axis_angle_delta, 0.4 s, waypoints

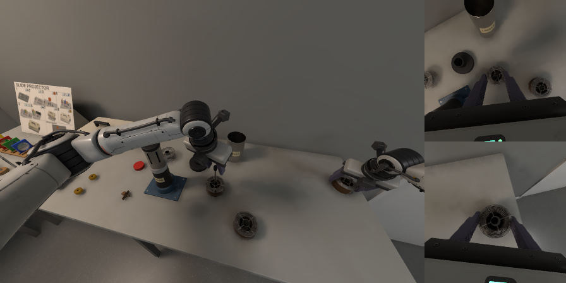R 550 -508 23, 35 -18 -92, -47 -88 0, 78. L 472 35 148, 29 -14 -95, -44 -90 0, 44. Base. Head 7 41. Camera 154 10 553, 75 9 -66, 12 -99 0

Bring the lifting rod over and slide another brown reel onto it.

right position: 0.0 7.2 4.7; rotation: 0.00 -0.01 1.00 8.5; gripper: 7.2
left position: 2.2 4.5 5.2; rotation: -0.29 0.25 0.93 0.9
base: 0.0 0.0 0.0
